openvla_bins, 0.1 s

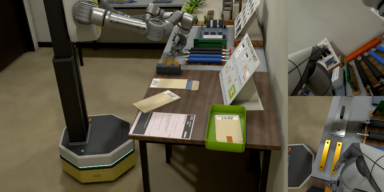R 185 -285 2300, -54 84 -4, 28 21 94, 18, tips 15 27 134, 17 74 135, 7 47 80, -11 43 71. L 250 -476 2476, 53 76 38, -84 42 34, 104, tips 6 39 115, 25 -142 112, 6 -143 112, -11 -143 108. Base. Camera 1000, -7 -87 -49

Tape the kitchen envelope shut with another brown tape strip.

128 131 129 128 127 128 43 128 128 128 128 128 128 128 128 128 128 128 128 128 128 127 128 128 128 255 128 128 128 128 128 128 128 128 128 128 128 128 128 128 128
